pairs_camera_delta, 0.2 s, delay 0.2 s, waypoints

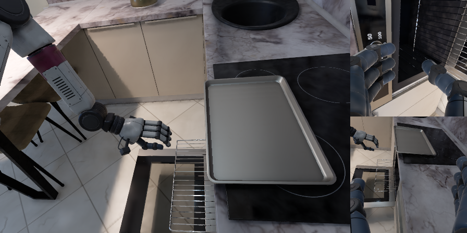R -9 276 38, 32 -46 83, 90 -13 -42, 126, tips 0 -75 145, 23 74 147, 0 74 147, -23 74 147. L -42 87 666, 87 38 31, -49 58 65, 39, tips 0 29 145, 23 -27 146, 0 -27 146, -23 -27 146. Camera 1297, -14 -69 -71

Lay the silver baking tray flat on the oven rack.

R: position x=+0 y=+0 z=-1 rotation rx=+0.0 ry=+0.1 rz=+0.1 | L: position x=+14 y=-70 z=-73 rotation rx=+0.1 ry=+0.3 rz=+0.2 grip=+1 thumb thumb_x=+0 thumb_y=+0 thumb_z=+0 index index_x=+0 index_y=+0 index_z=+0 middle middle_x=+0 middle_y=+0 middle_z=+0 ring ring_x=+0 ring_y=+0 ring_z=+0
